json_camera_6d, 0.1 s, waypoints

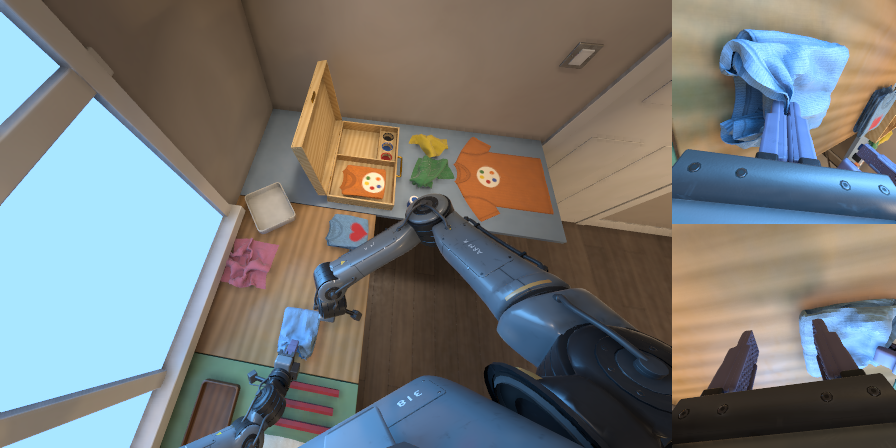R -33 292 792, -10 38 92, -17 90 -39, 59. L -148 427 788, 14 -24 96, 12 -96 -25, 4. Base. Head -25 67. Camera 950, 0 -40 -92
{"right": {"position": [-0.033, 0.292, 0.792], "rotation": [0.981, 0.194, 0.030, -0.167, 0.904, -0.394], "gripper": 0.059}, "left": {"position": [-0.148, 0.427, 0.788], "rotation": [-0.983, -0.150, 0.102, 0.120, -0.960, -0.253], "gripper": 0.004}, "base": [0.000, 0.000, 0.000], "head": [-0.429, 1.162]}

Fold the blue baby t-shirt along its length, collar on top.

{"right": {"position": [-0.033, 0.292, 0.792], "rotation": [0.980, 0.194, 0.030, -0.167, 0.903, -0.396], "gripper": 0.059}, "left": {"position": [-0.144, 0.408, 0.788], "rotation": [-0.983, -0.150, 0.103, 0.120, -0.960, -0.253], "gripper": 0.006}, "base": [0.000, 0.000, -0.001], "head": [-0.429, 1.162]}
